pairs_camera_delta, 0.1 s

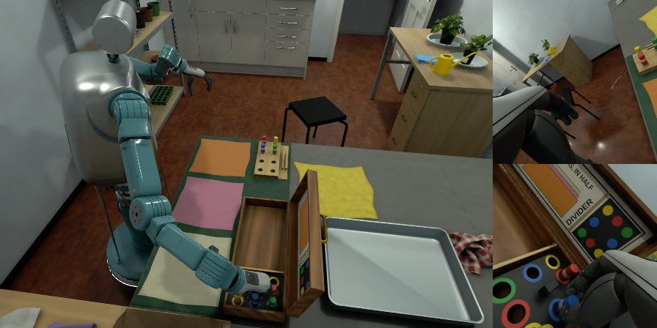R 25 374 867, 0 76 65, 99 -9 10, 11, tips 15 32 124, 21 58 125, 4 58 125. L -220 -350 1466, 7 72 69, -91 33 -25, 70, tips 15 -4 125, 21 -89 126, 4 -89 125. Base. Camera 927, 0 -75 -66

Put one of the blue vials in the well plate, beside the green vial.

R: position x=+0 y=+3 z=+2 grip=-11 thumb thumb_x=+1 thumb_y=+11 thumb_z=-3 index index_x=+0 index_y=-8 index_z=-3 middle middle_x=+1 middle_y=-4 middle_z=-1 | L: position x=+0 y=+0 z=+0 grip=+1 thumb thumb_x=+0 thumb_y=+0 thumb_z=+0 index index_x=+0 index_y=+0 index_z=-1 middle middle_x=+0 middle_y=+0 middle_z=+1
